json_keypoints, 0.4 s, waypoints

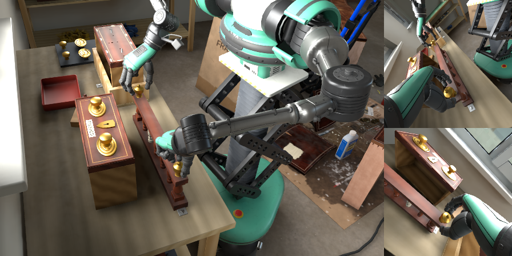R 442 -62 141, 0 1 -100, 100 -3 0, 38, tips 15 20 125, 24 73 125, 6 73 125, -10 40 66, -22 39 59. L 505 281 140, 1 0 -100, 20 98 0, 38, tips 15 -20 124, 24 -73 126, 6 -73 125, -10 -40 66, -22 -39 59. Camera 838 775 773, -45 -61 -65, -83 55 6
{"right": {"points": [441.1, -63.7, 261.1, 412.4, -61.4, 141.0, 470.8, -63.0, 141.2], "thumb": [14.9, 19.8, 124.8], "index": [23.6, 73.3, 125.4], "middle": [6.0, 73.0, 125.2], "ring": [-9.7, 39.9, 66.0], "little": [-21.5, 38.9, 59.3]}, "left": {"points": [504.4, 281.4, 259.5, 510.8, 309.3, 139.4, 499.3, 252.3, 139.6], "thumb": [14.8, -20.1, 124.1], "index": [23.6, -73.4, 125.8], "middle": [5.9, -73.3, 124.9], "ring": [-10.0, -40.0, 66.0], "little": [-21.6, -39.4, 59.3]}}

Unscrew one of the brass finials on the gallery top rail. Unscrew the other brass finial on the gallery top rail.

{"right": {"points": [441.7, -64.2, 260.5, 428.1, -41.8, 140.6, 456.4, -84.5, 140.4], "thumb": [14.9, 25.8, 124.8], "index": [23.6, 68.3, 125.4], "middle": [6.0, 68.0, 125.2], "ring": [-9.8, 40.1, 65.3], "little": [-21.4, 38.8, 59.6]}, "left": {"points": [505.2, 280.1, 259.1, 529.7, 290.6, 139.2, 481.8, 269.7, 139.0], "thumb": [14.8, -24.2, 124.1], "index": [23.6, -66.4, 124.8], "middle": [5.9, -69.3, 124.9], "ring": [-10.0, -40.1, 65.6], "little": [-21.0, -39.7, 58.5]}}
